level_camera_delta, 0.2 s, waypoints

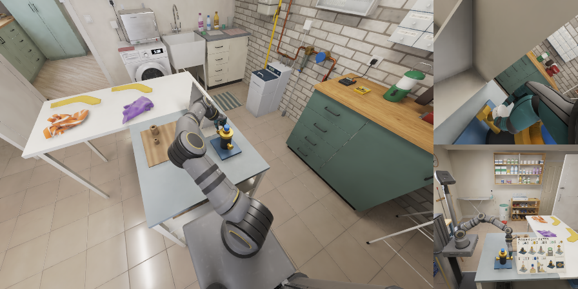R 22 585 621, 1 100 -3, 88 1 47, 10, tips 11 23 104, 13 54 105, 5 37 54. Base. Head -26 50. Camera 694, 0 77 64, 100 0 0

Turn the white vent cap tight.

R500500499500540498490t500500500i500499500m500500500 B500500500 E500500
